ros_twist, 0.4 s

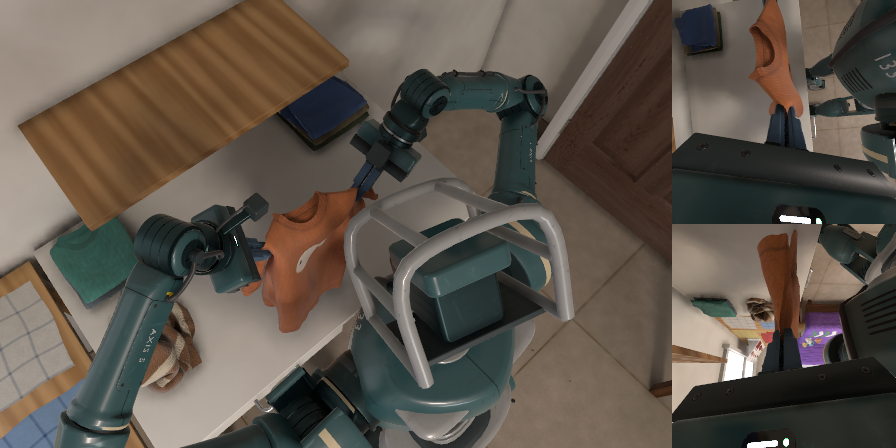R 297 -95 1122, 1 67 -74, -97 -17 -16, 3. L 293 116 1193, 0 -48 -88, -93 33 -18, 2. Base. Camera 4 227 1891, 32 -30 -90, -67 -74 1

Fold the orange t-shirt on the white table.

right_twist: {linear: {x: -0.014, y: -0.031, z: 0.064}, angular: {x: -0.41, y: -0.13, z: -0.30}}
right_gripper: {position: 0.000}
left_twist: {linear: {x: -0.009, y: 0.002, z: -0.022}, angular: {x: 0.11, y: -0.05, z: 0.46}}
left_gripper: {position: 0.000}
cmd_vel: {linear: {x: 0.000, y: 0.000}, angular: {z: 0.000}}
